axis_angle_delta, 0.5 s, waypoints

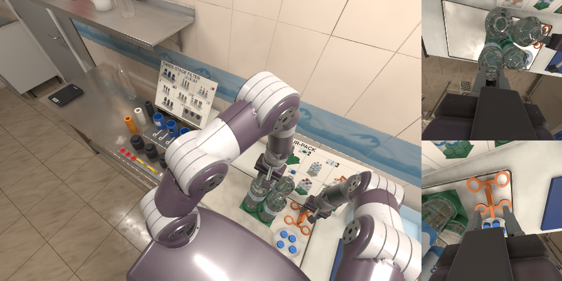R 475 -205 119, 0 0 -100, -2 -100 0, 50. L 394 42 355, 1 -1 -100, -1 -100 1, 26. Base. Camera 6 40 1058, 49 32 -81, 55 -84 0

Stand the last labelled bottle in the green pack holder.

right position: 0.6 0.2 -4.3; rotation: -0.93 0.36 0.10 0.2
left position: 0.2 -0.1 -4.6; rotation: 0.86 -0.50 0.13 0.3; gripper: 0.0
base: 0.0 0.0 0.0
